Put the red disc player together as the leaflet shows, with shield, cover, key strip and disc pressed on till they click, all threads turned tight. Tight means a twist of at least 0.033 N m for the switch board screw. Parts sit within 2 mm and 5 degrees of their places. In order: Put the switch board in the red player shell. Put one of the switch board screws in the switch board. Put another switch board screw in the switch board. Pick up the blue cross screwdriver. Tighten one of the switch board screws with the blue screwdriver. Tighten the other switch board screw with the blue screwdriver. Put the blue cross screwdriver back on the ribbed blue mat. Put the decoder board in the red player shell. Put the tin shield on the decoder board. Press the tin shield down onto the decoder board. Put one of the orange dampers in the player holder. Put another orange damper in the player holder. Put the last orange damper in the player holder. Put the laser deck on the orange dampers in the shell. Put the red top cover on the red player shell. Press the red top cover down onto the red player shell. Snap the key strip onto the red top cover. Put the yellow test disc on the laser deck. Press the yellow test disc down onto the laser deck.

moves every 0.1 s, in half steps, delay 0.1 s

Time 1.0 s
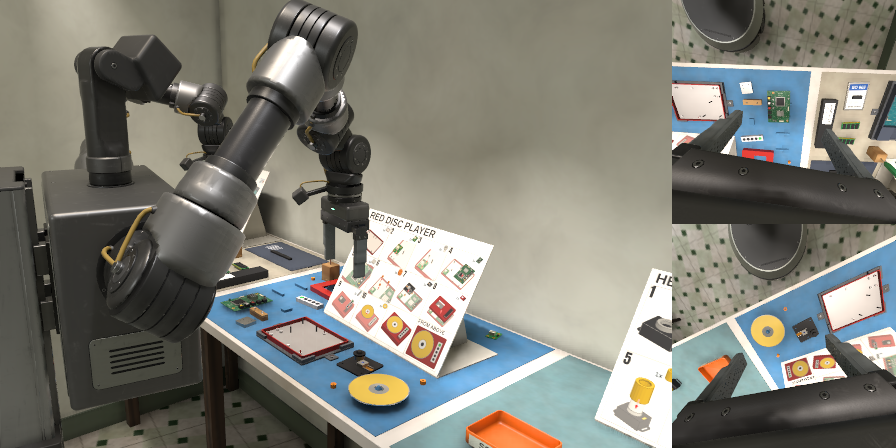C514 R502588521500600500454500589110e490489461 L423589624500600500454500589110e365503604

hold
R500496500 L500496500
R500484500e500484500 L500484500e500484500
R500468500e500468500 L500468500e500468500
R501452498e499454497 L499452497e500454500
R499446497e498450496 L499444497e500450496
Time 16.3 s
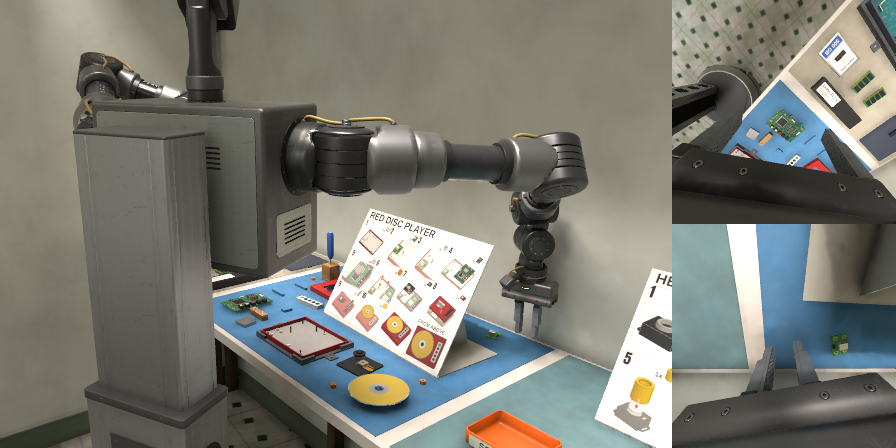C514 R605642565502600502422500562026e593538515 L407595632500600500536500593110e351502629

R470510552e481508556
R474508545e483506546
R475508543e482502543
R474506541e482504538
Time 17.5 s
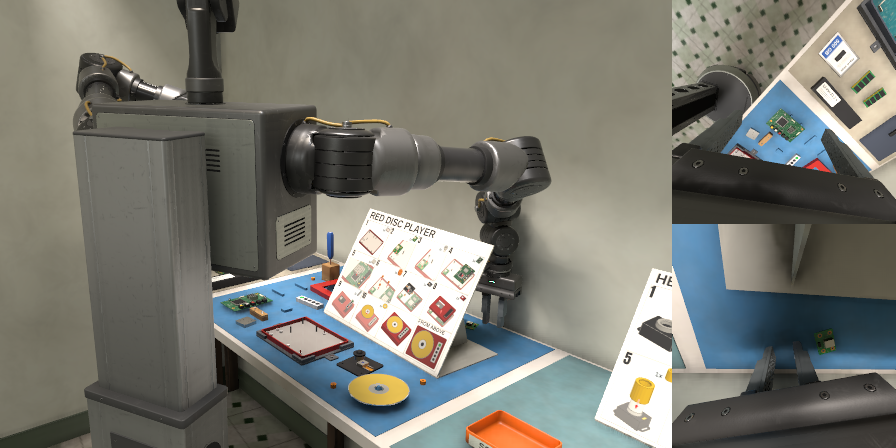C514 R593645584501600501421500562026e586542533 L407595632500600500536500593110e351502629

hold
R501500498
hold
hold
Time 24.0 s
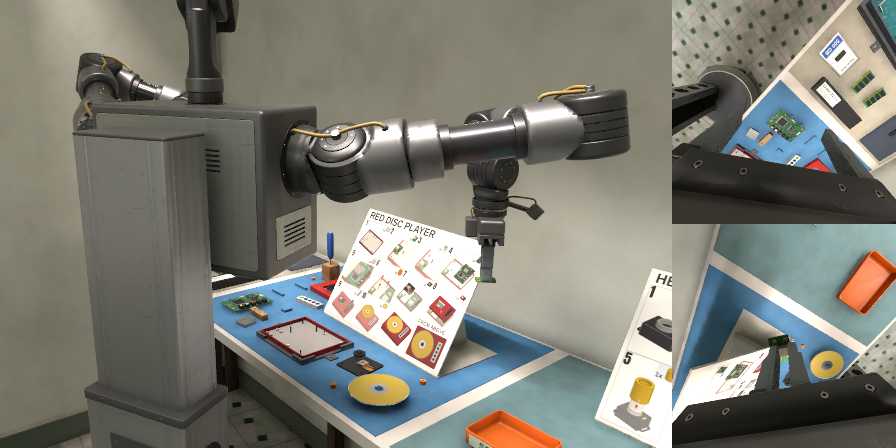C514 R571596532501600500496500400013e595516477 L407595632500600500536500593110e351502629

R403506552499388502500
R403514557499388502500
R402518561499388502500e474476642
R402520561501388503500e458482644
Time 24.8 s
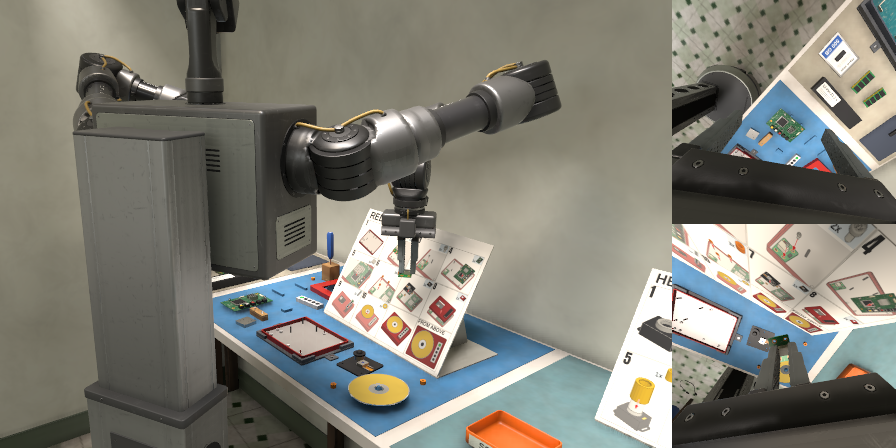C514 R532603555500600500600500499013e582507534 L407595632500600500536500593110e351502629

R397534547500396500500e419524624
R395538546499402502500e411530615
R394544540501406503500e408540604
R396546537502408501500
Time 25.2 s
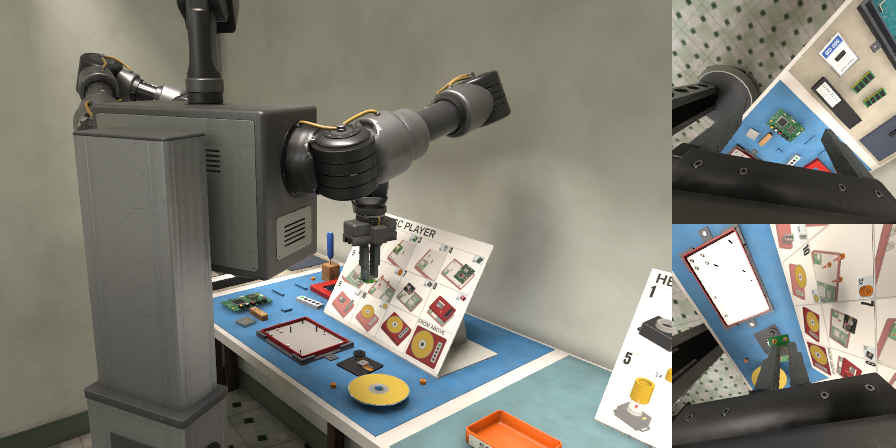C514 R512610565500600499578500563013e565513557 L407595632500600500536500593110e351502629

R396550532502408501500
R396550532502408501500
R397550531500410500500
R396552532500408500500e392546555
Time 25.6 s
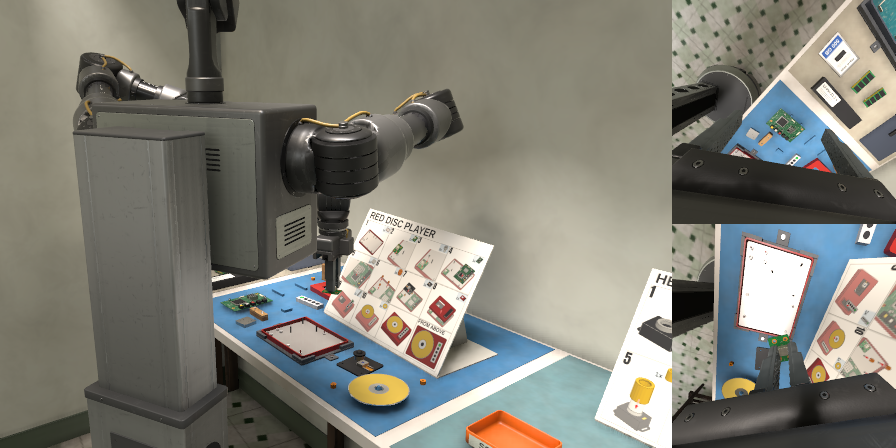C514 R491620571500600500526500596013e545523573 L407595632500600500536500593110e351502629

R397552531499408502500e393544545
R397550531501410503500e397544535
R400550530502410501500e401550528 Le502500501
R406552527502416501500
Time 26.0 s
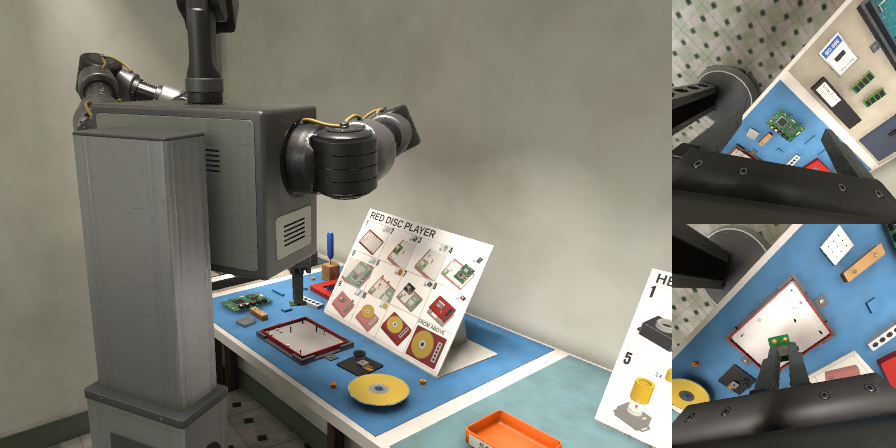C514 R471630578500600499465501594013e524532581 L407595632500600500536500593110e351502629

R431556520502436501500
R455560513502462501500
R483556506502484501500e483556497
R495548501e504560493
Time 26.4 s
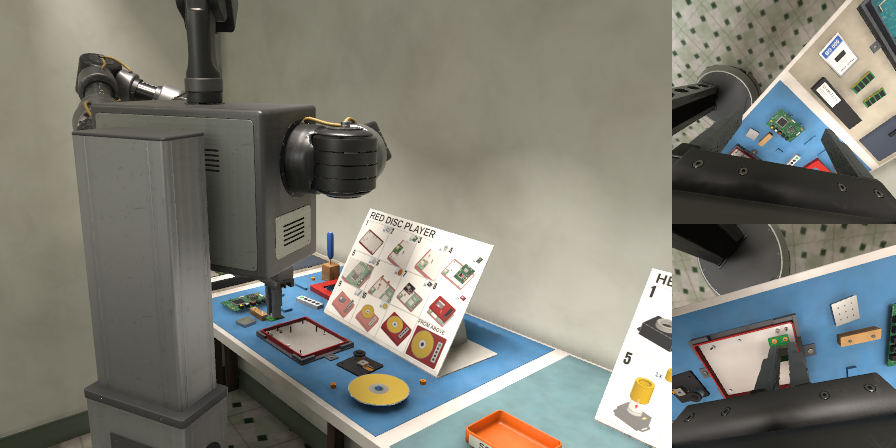C514 R460642581500600500438500579013e513542583 L407595632500600500536500593110e351502629

R503530499e508544493
R503512499500500500500
hold
hold
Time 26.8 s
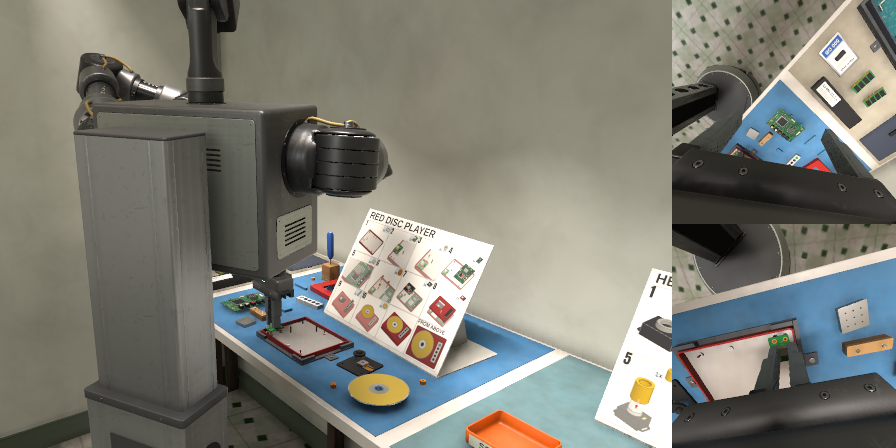C514 R461645581500600500438500578013e514547582 L407595632500600500536500593110e351502629

hold
hold
hold
R501502498
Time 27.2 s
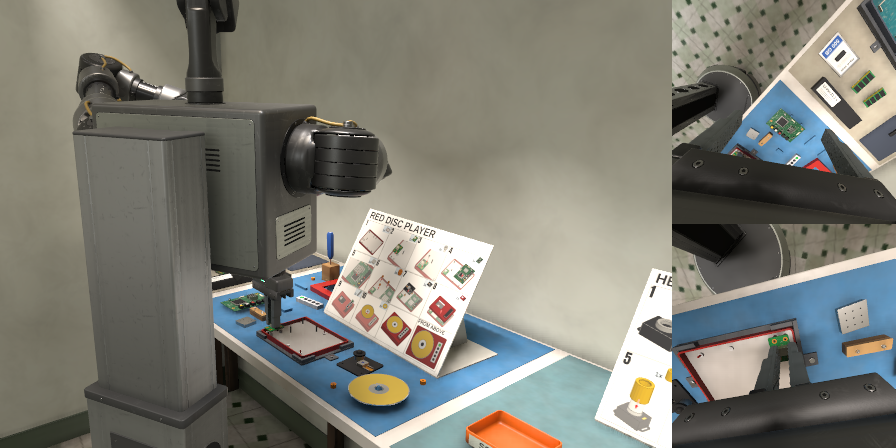C514 R461645581500600500438500578013e514547582 L407595632500600500536500593110e351502629

R501504498
R502508501
R502508501
R502508501
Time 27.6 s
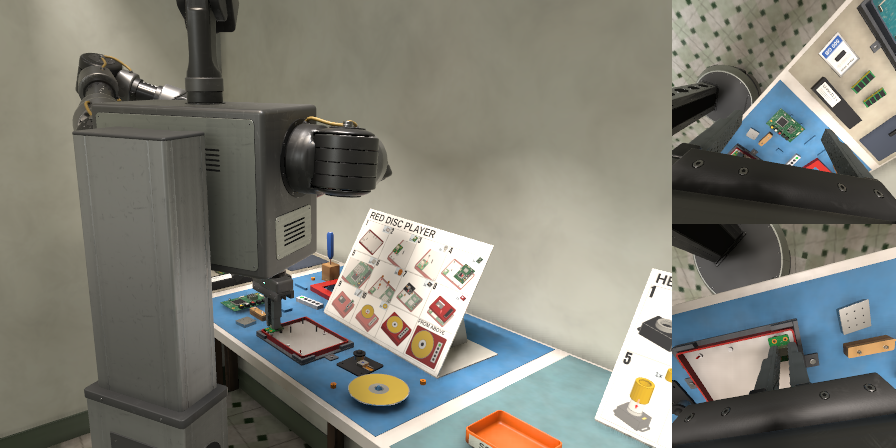C514 R461647581500600500438500578013e514548582 L407595632500600500536500593110e351502629

R500508500
R500510500
R499508497
R500500500
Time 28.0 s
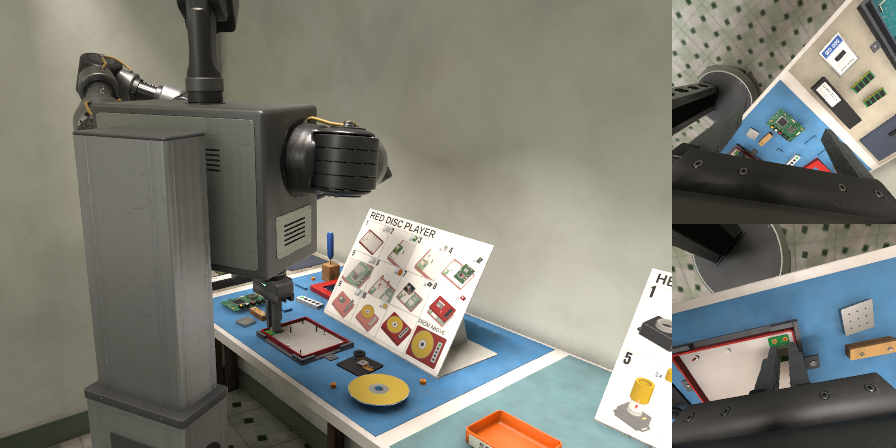C514 R461648581500600500438500578013e514549582 L407595632500600500536500593110e351502629

hold
R500500500
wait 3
R501500498500500500510
R501500498500500500507
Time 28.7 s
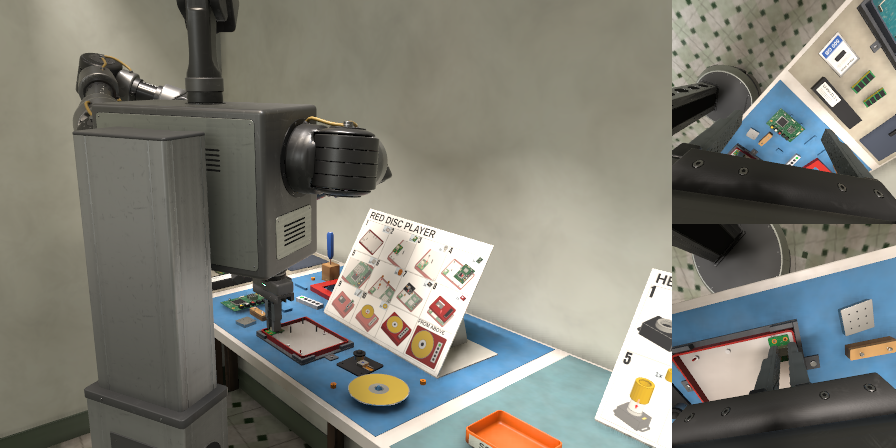C514 R461648581500600500438500578015e514549582 L407595632500600500536500593110e351502629

hold
hold
R500498500 L501500498500500500460
R500484500 L513512494500512500460
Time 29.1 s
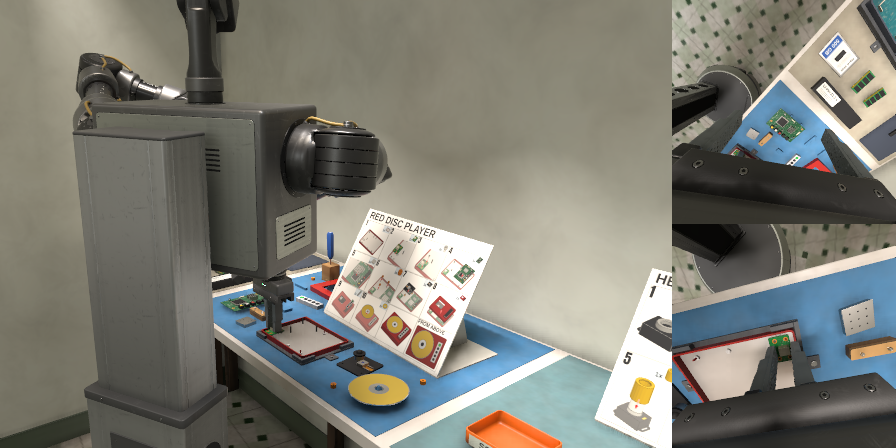C514 R461648581500600500438500578020e514549582 L407595632500600500536500593106e351502629

R500462500 L527528485500526500460
R513440494500504500500 L546548476500546500460
R531426486500508500500 L562564469500560500460
R560434472500512500500 L577576463500570500460
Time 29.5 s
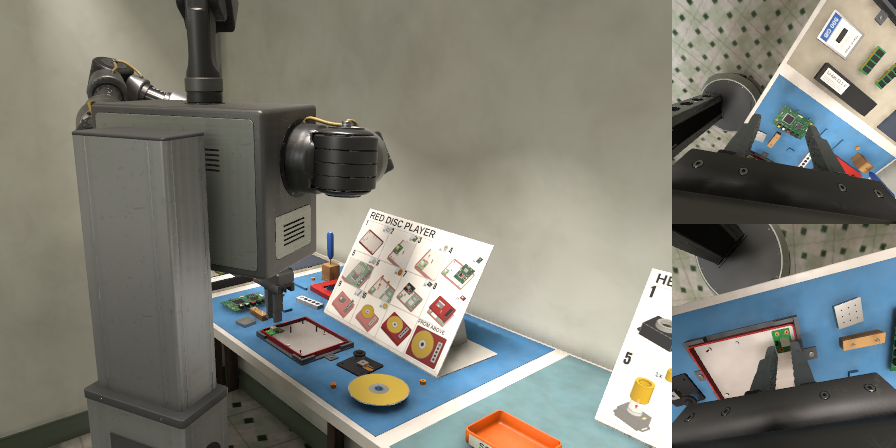C514 R463638580500600500440500580020e517541582 L414603628500600500559500580048e361506634

R581450459500516500500 L581580459500576500467e609546535
R598466450500520500500 L582580457500578500500e613550528
R600472447498522499500 L581580459501578498500e611558520
R602480448498522499500 L579580460501576498500e605562514
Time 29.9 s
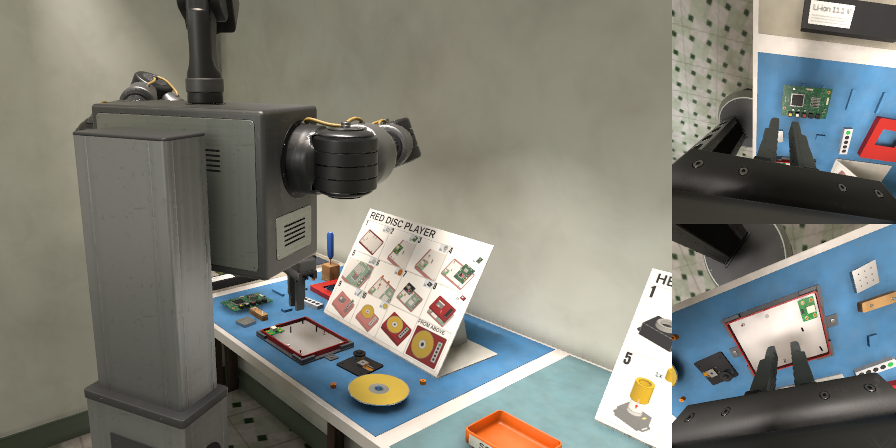C514 R480629571500600500450500587020e534535578 L430619620499600500591501540015e383516639

R601488445498522499500 L576582461500576500500e604562507
R603496446500522500500 L569580464500568500500
R603504446500522500500 L556578470500554500500
R599508449500522500500 L536566482501534498500
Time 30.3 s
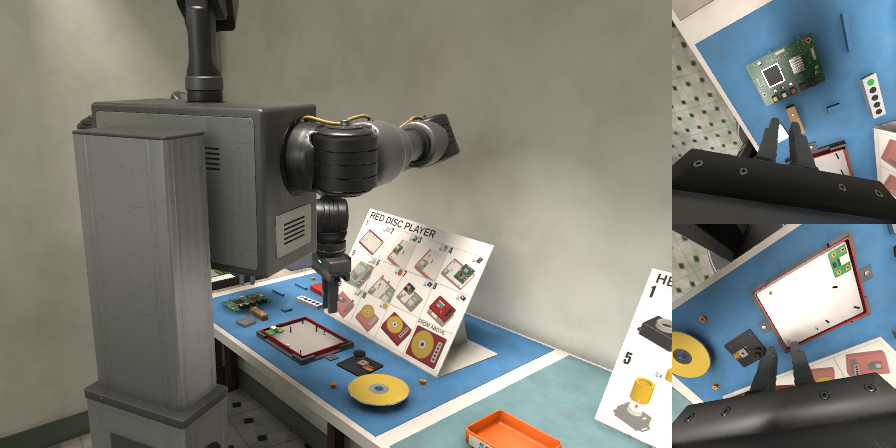C514 R497628562500600501462499592020e549534571 L442633613499600500600501499015e399526640

R592510452498520499500e596504430 L513556494
R570508462498516499500 L502534501
R551506472498512499500
R527502485 L499500502
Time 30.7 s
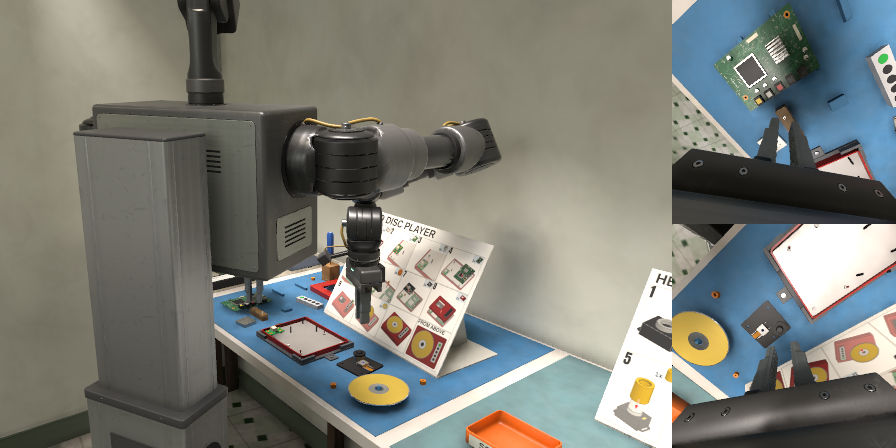C514 R515630552500600500474500597020e570535555 L445643612500600500599500489015e405536639

R513502494
hold
hold
hold
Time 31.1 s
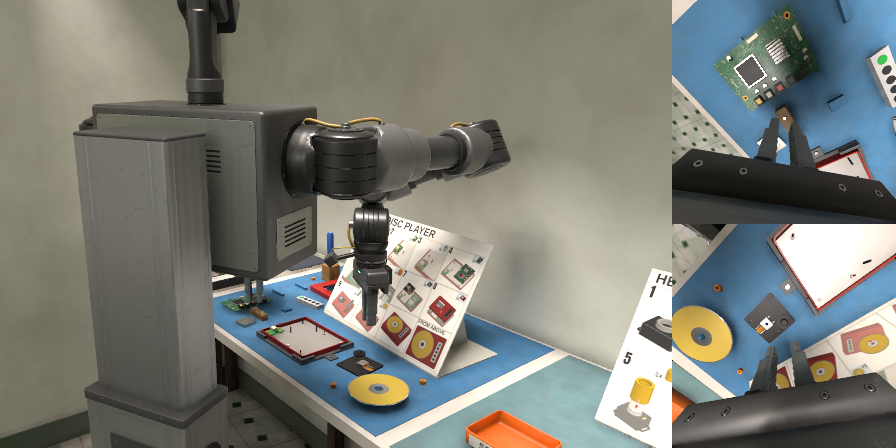C514 R516630551500600500475500597020e571535554 L445643612500600500599500489015e405536639

hold
L501508498
L501518498
L499522497
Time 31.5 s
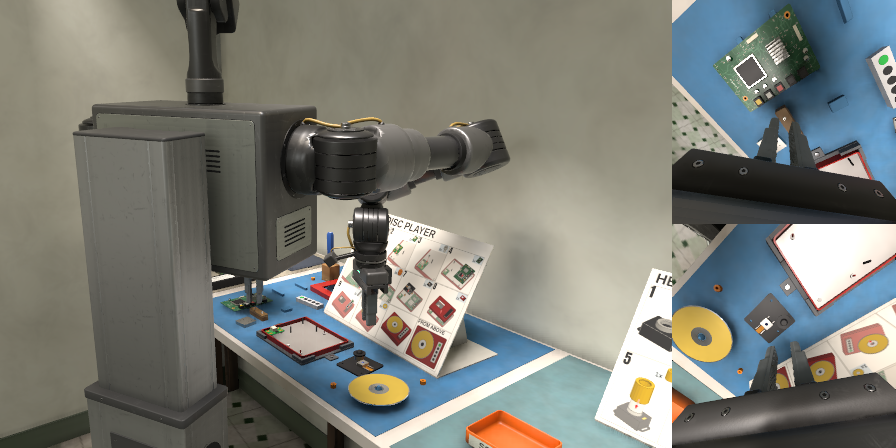C514 R516630551500600500475500597020e571535554 L445644612500600500599500489015e405537639

L499520497
L499516497
L501512498
L500506500
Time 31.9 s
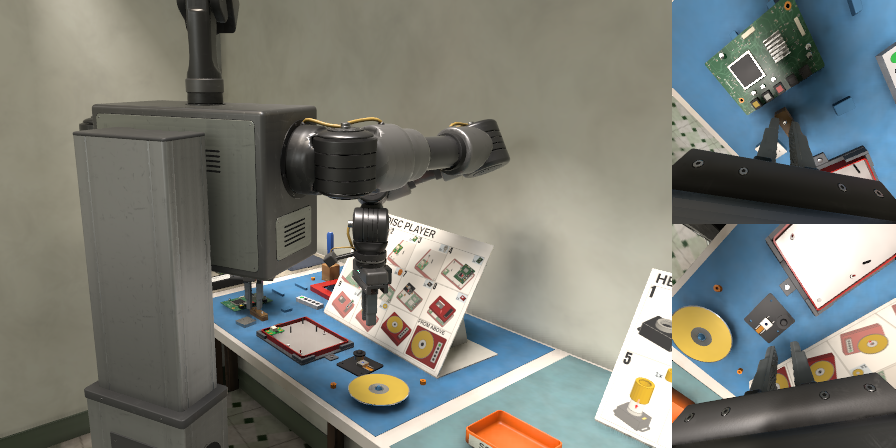C514 R516630551500600500475500597020e571535554 L445648611500600500599500489015e405540638

hold
hold
L500500500500500500485
hold
hold
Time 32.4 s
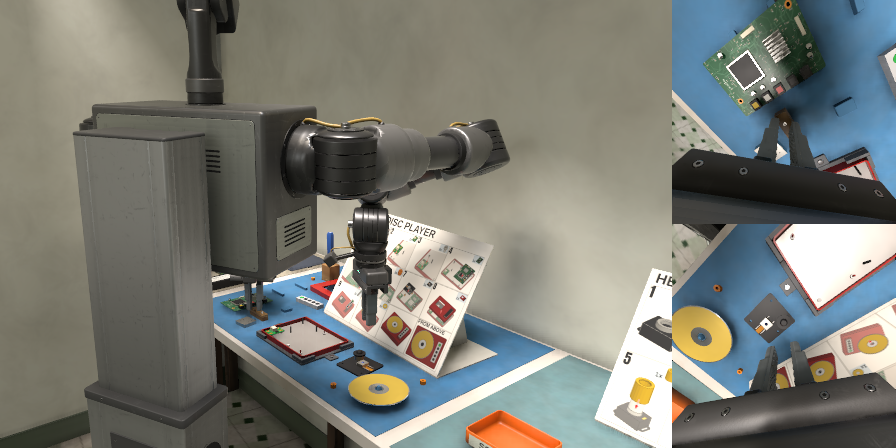C514 R516630551500600500475500597020e571535554 L445648611500600500599500489005e405541638

hold
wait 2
L500480500
L502460497e501464503
L506436485e511444502
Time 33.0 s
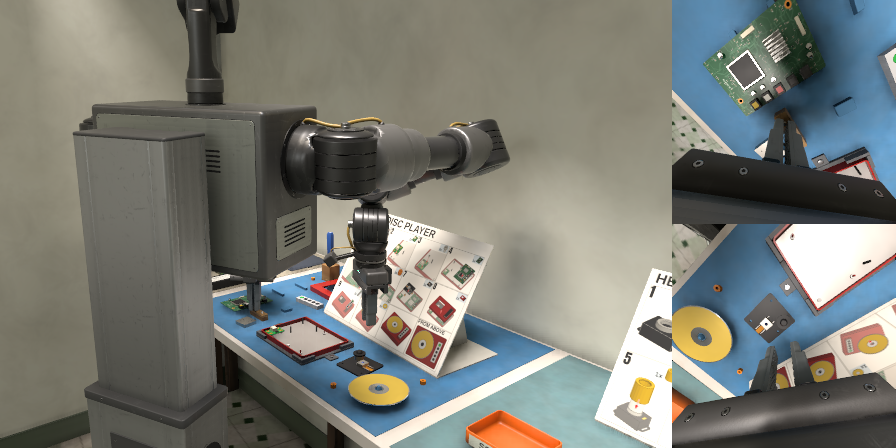C514 R516630551500600500475500597020e571535554 L445646611500600500599500489004e405538638

L512430468
L525442441
L537464415
L542486399
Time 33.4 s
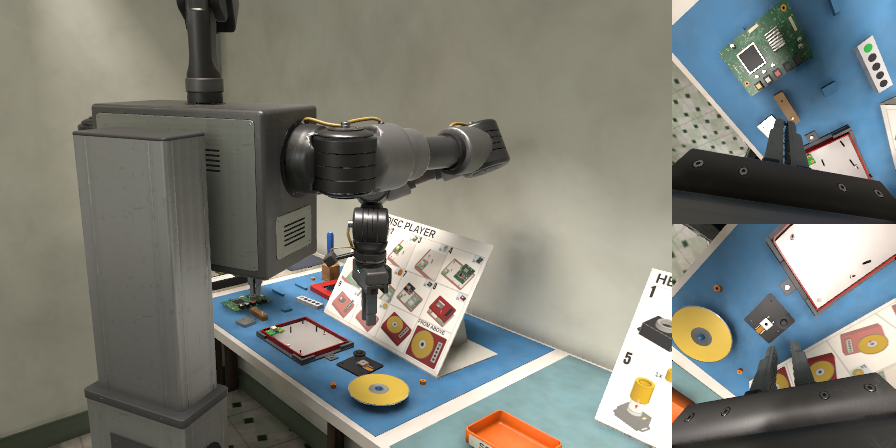C514 R516630551500600500475500597020e571535554 L448634603500600500599500489004e414530636

L545498399
L542510399e604522456
L539520409e597524452
L528538431
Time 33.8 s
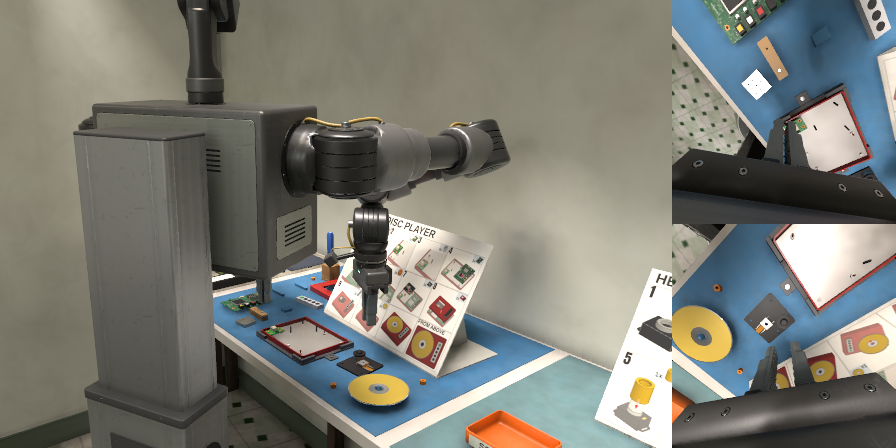C514 R516630551500600500475500597020e571535554 L457634584500600500599500489004e434533627

L519552455
L508552482
L500544496
L497528501
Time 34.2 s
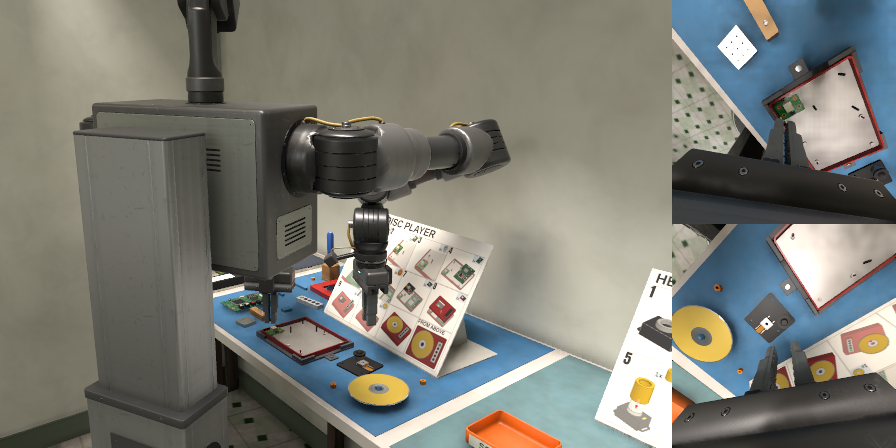C514 R516630551500600500475500597020e571535554 L460643576500600500599500489004e439543623

hold
hold
hold
L500500500
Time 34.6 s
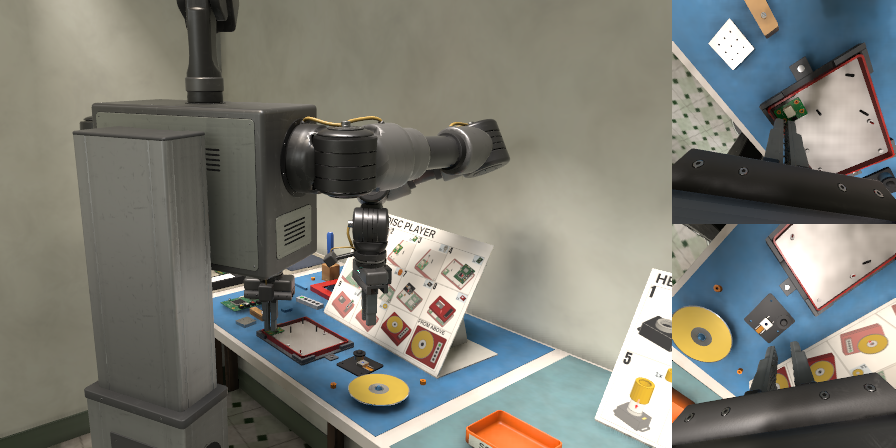C514 R516630551500600500475500597020e571535554 L460646576500600500599500489004e439544623

L499502497
L499504497
L499506497
L500508500
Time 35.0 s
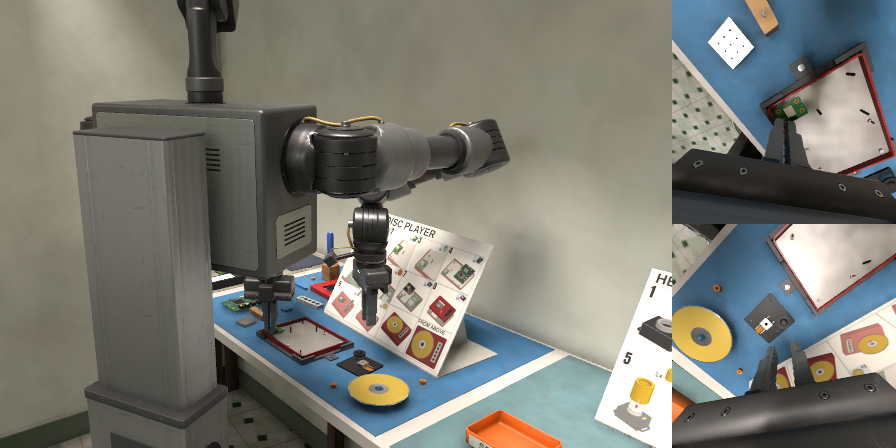C514 R516630551500600500475500597020e571535554 L460646575500600500599500489004e439545623

L500508500
L500508500
L500508500
L500506500
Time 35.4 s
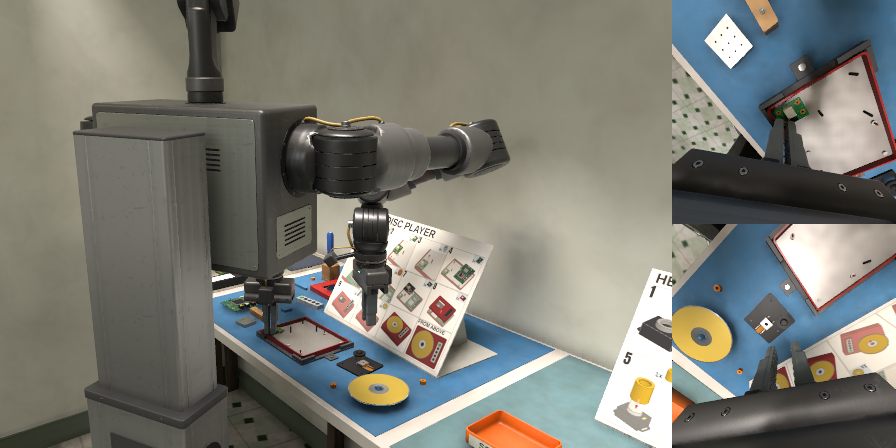C514 R516630551500600500475500597020e571535554 L460648575500600500599500489004e439546623

L500500500
hold
hold
hold
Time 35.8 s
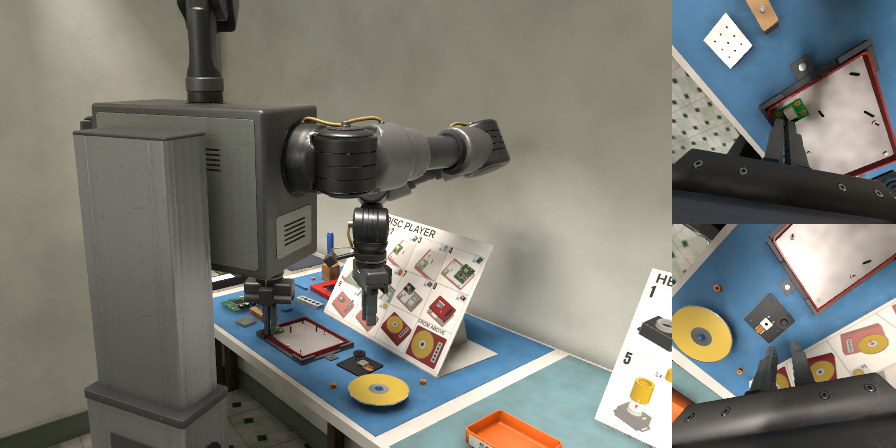C514 R516630551500600500475500597020e571535554 L460648575500600500599500489004e439546623

hold
hold
hold
L500500500500500500510
